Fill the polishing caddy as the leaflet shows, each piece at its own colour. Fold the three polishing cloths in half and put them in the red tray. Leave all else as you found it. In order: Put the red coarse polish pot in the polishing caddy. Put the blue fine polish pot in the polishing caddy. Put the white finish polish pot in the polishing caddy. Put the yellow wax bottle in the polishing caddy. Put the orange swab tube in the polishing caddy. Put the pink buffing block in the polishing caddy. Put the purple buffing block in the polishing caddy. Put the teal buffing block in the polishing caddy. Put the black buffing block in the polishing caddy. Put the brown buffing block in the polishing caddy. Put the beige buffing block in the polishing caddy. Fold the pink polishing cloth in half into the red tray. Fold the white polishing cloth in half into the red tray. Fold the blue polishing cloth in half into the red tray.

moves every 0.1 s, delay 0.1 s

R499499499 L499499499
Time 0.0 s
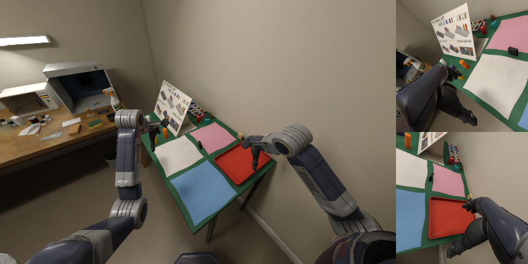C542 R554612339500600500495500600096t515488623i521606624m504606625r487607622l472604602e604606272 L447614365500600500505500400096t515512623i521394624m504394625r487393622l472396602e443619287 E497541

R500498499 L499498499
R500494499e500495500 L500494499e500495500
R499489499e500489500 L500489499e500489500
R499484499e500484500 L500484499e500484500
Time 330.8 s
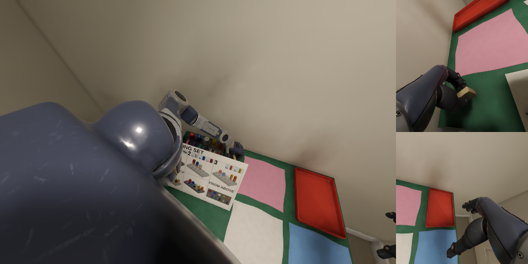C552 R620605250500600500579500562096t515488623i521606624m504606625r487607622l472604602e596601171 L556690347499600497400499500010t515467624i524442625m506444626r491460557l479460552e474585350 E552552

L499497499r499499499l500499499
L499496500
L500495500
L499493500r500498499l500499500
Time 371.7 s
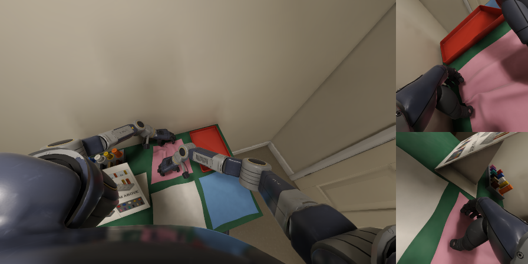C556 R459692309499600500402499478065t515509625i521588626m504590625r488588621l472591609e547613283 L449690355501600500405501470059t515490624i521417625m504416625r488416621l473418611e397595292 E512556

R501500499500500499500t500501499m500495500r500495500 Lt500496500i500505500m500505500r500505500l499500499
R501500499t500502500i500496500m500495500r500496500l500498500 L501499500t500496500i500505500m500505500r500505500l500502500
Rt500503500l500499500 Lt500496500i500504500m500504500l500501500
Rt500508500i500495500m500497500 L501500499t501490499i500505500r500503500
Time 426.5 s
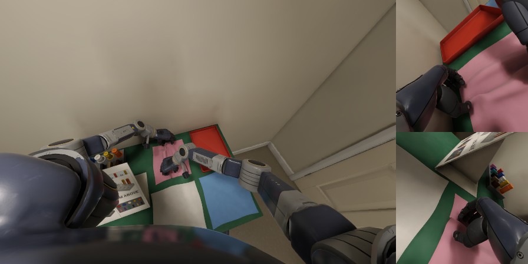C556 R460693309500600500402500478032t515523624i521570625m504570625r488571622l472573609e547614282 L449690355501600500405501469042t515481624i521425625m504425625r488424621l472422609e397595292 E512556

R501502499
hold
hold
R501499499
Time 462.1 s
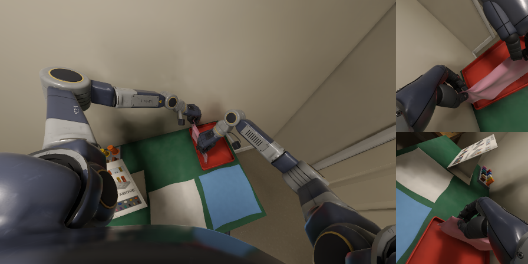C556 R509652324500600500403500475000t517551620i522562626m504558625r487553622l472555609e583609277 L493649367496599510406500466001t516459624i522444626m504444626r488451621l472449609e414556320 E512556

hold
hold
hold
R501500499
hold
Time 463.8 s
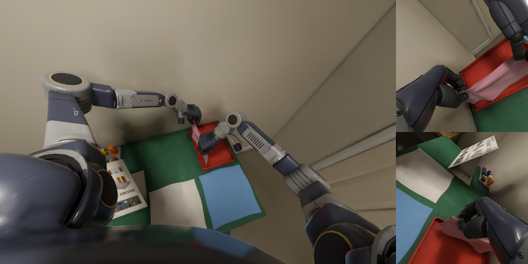C556 R510653323500600501403500475000t517551620i522562626m504558625r487553622l472555609e585610275 L494649366499600504406500466001t516459624i522444626m504444626r488451621l472449609e412561320 E512556

R504504499 L503501500497500499500
R504506500 L504503499498500499500
R505507500500499500500 L504505500
R505507500 L505506500
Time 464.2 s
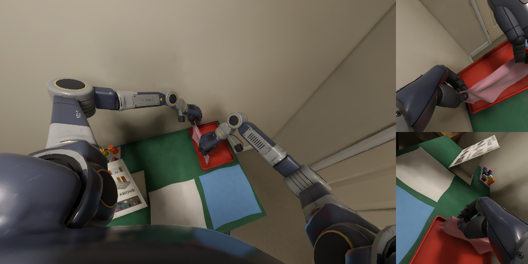C556 R511654323500600501403500475000t517551620i522562626m504558625r487553622l472555609e585611274 L495650366500600500406500466001t516459624i522444626m504444626r488451621l472449609e413563320 E512556

R505506500 L505506500
R504505500 L505506500
R504505500 L504505500
R504505500 L503505500
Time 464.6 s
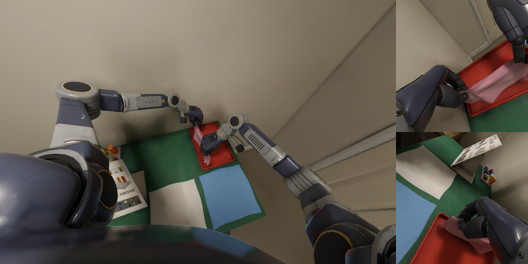C556 R513658324500600500403500474000t517551620i522562626m504558625r487553622l472555609e585611273 L497653367501600500406501466001t516459624i522444626m504444626r488451621l472449609e415566321 E512556

R504504500 L503504500
R503503500 L503503500
R503502500 L502503500
R503502500 L502502499
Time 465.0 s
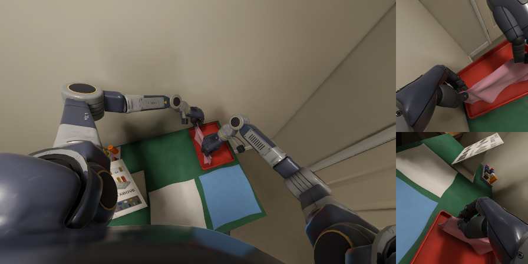C556 R515659324500600500403500474000t517551620i522562626m504558625r487553622l472555609e585612273 L498655367501600500406501466001t516459624i522444626m504444626r488451621l472449609e416568321 E512556

R502501499 L501501499
hold
hold
hold
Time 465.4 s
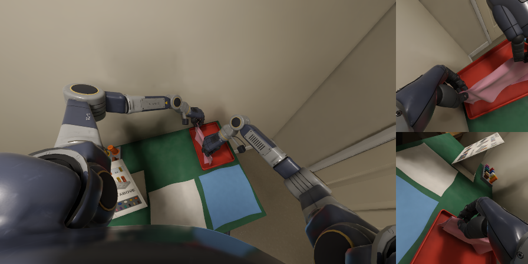C556 R516660324500600500403500474000t517551620i522562626m504558625r487553622l472555609e585612273 L498656368501600500406501466001t516459624i522444626m504444626r488451621l472449609e417568321 E512556

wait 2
R498499499
R497499499
R496499499500501500500
R495499499 L500499499500500501500
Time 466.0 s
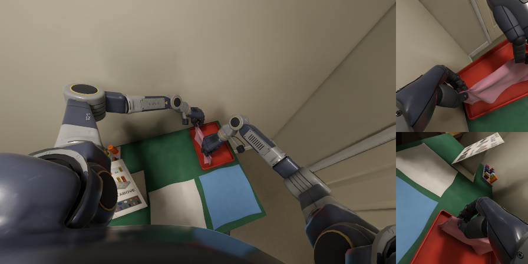C556 R514660324500600500403500475000t517551620i522562626m504558625r487553622l472555609e584612273 L498656368501600500406501466001t516459624i522444626m504444626r488451621l472449609e417568321 E512556

R493499499 L499499499
R493499499
R493499499
R493500499
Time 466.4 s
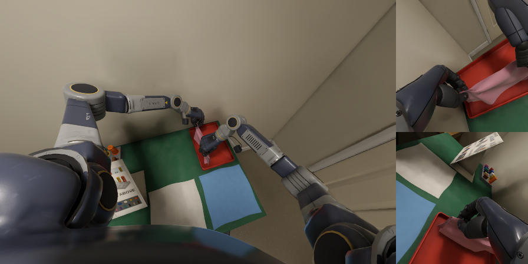C556 R512660324500600500403500475000t517551620i522562626m504558625r487553622l472555609e583612274 L498656368500600500406500466001t516459624i522444626m504444626r488451621l472449609e417568322 E512556

R494500499
R494500499500500500500
R495500499
R497499499
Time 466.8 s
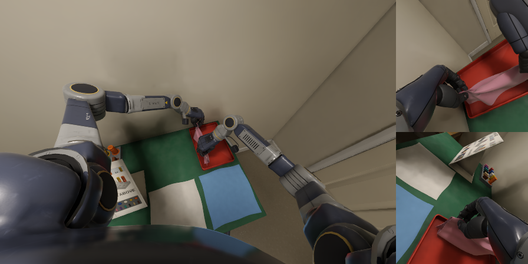C556 R508660325500600500403500475000t517551620i522562626m504558625r487553622l472555609e582612275 L498656368500600500406500466001t516459624i522444626m504444626r488451621l472449609e417568322 E512556

R498499498
hold
hold
hold
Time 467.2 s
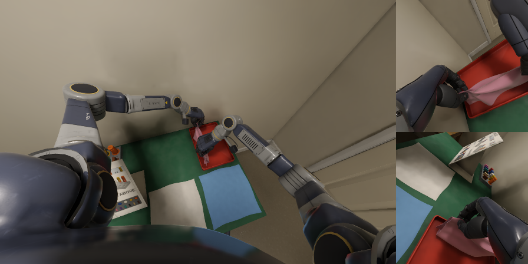C556 R508660324500600500403500475000t517551620i522562626m504558625r487553622l472555609e581612276 L498656368500600500406500466001t516459624i522444626m504444626r488451621l472449609e417568322 E512556

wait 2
L499499500
hold
L498499501
L498499502
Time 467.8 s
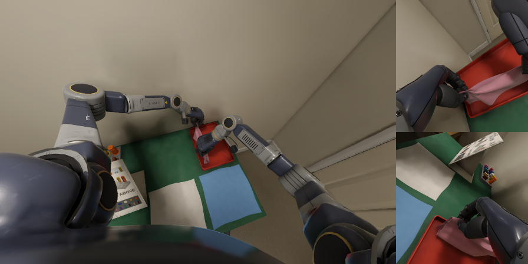C556 R508660324500600500403500475000t517551620i522562626m504558625r487553622l472555609e581612275 L498656368500600500406500466001t516459624i522444626m504444626r488451621l472449609e417568321 E512556

R500500498 L497499502
L497499502500501500500
R500499498 L498499502
R500499498 L498500502
